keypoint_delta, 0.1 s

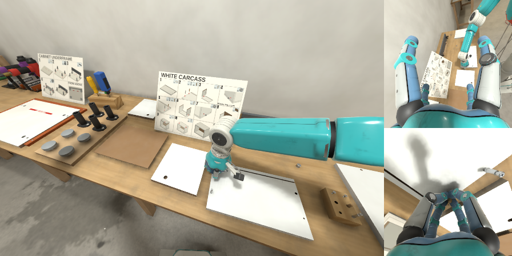R 89 453 253, 0 100 1, -97 0 24, 1, tips 0 -4 122, 8 0 122, 0 10 123, -5 0 122. L -179 -122 295, 88 47 6, 25 -35 -90, 126, tips 0 73 123, 73 0 123, 0 -73 123, -73 0 123. Base. Head 2 42. Camera 481, 0 67 74, 100 0 0

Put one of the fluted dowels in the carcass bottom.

R498507499498500500507501498t500525480i466501470m500464469r532500471 L500500502 B500500500
